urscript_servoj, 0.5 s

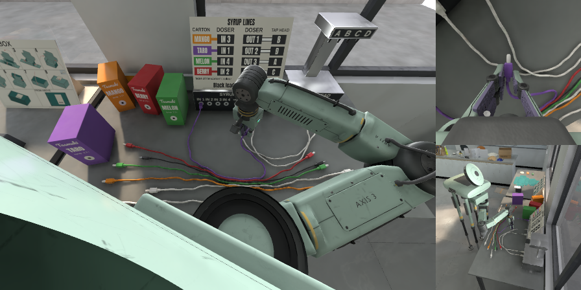R joints 52 94 -78 135 89 -97 97, 602 72 85, 21 -7 -97, -26 -97 1, 15. Torso joints 611. Base. Head 24 57. Camera 220 29 548, 50 22 -84, 41 -91 0
servoj([0.9156, 1.6471, -1.3631, 2.3489, 1.5472, -1.7011, 1.6892])
rq_move(223)
set_torso([0.611])
set_base([0.000, 0.000, 0.0000])
set_head([0.4191, 0.9929])

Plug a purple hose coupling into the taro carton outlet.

servoj([0.5418, 1.6991, -1.3602, 2.4162, 1.5988, -1.6893, 1.8816])
rq_move(236)
set_head([0.4211, 0.9907])
